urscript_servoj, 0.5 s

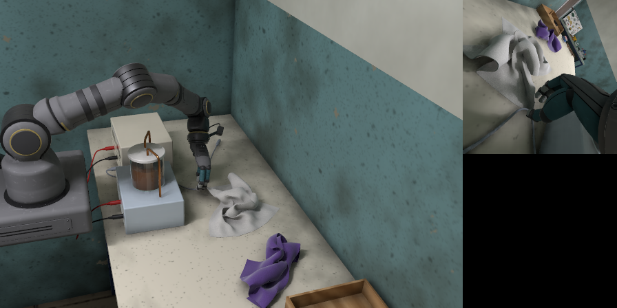R joints 0 67 38 73 118 -89 -38, 490 97 36, -15 1 -99, -4 -100 0, 26, tips 13 20 105, 18 59 106, 3 59 105. Torso joints 582. Base. Camera 178 -1083 836, 28 82 -50, 95 -30 4
servoj([-0.0057, 1.1612, 0.6657, 1.2803, 2.0675, -1.5506, -0.6644])
rq_move(172)
set_thumb([0.013, 0.020, 0.105])
set_index([0.018, 0.059, 0.106])
set_middle([0.003, 0.059, 0.105])
set_torso([0.582])
set_base([0.000, 0.000, 0.0000])

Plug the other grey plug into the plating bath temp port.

servoj([-0.0238, 1.1694, 0.6727, 1.2161, 2.1460, -1.6056, -0.5129])
set_middle([0.003, 0.059, 0.104])
set_base([0.000, 0.000, -0.0001])
